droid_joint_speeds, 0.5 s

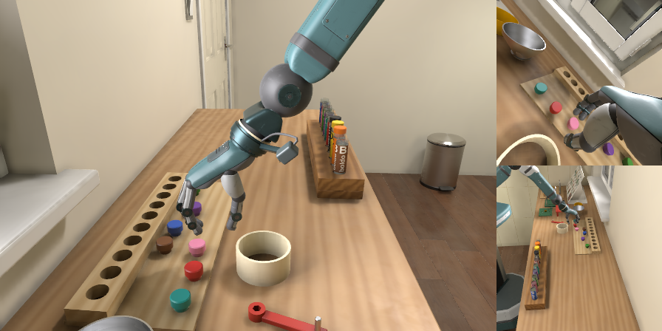R joints -32 42 102 -2 0, 562 335 78, 0 -1 -100, 84 54 -1, 37, tips 15 20 124, 24 73 125, 7 73 125. Torso joints 687. Base. Camera 257 750 394, 46 -80 -39, -87 -50 -1

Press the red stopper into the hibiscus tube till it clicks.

[-0.11, 0.18, -0.26, 0.07, 0.01, 0.61, 0.000, 0.000, 0.000, 0.000, 0.000, 0.000, 0.000, 0.000, 0.000, 0.000, 0.000, 0.000, 0.000]
